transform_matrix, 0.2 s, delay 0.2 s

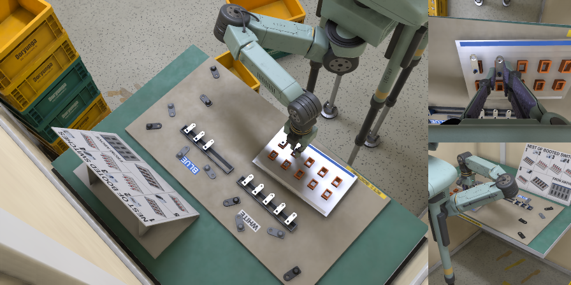R 532 78 70, 0 0 -100, -1 100 0, 14. Base. Camera 1084 375 1376, -27 -35 -90, -68 73 -8
matrix: -1.000 -0.013 -0.002 0.532 -0.013 1.000 0.002 0.078 0.002 0.002 -1.000 0.070; gripper: 0.014
base: 0.000 0.000 0.000

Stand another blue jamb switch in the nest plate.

matrix: -1.000 -0.013 -0.001 0.531 -0.013 1.000 0.002 0.078 0.001 0.002 -1.000 0.064; gripper: 0.008
